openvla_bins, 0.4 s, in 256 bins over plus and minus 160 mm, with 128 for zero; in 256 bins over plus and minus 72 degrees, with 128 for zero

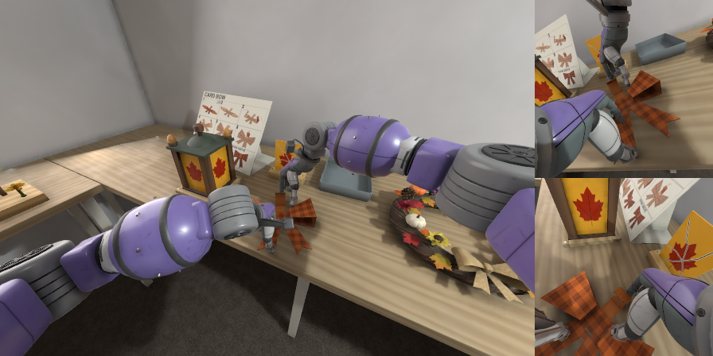R 61 65 561, -10 98 16, -36 -19 91, 32, tips 15 14 124, 15 79 125, 6 44 74, -10 40 66. L 13 154 466, 21 82 53, -11 56 -82, 32, tips 15 -14 125, 16 -80 125, 6 -44 74, -10 -40 66. Base. Camera 405, 0 -83 -56

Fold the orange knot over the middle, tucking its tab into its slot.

129 136 127 115 131 139 85 128 128 128 128 128 128 128 128 128 128 128 128 128 128 128 128 128 128 80 128 128 128 128 129 128 128 128 128 128 128 128 128 128 128
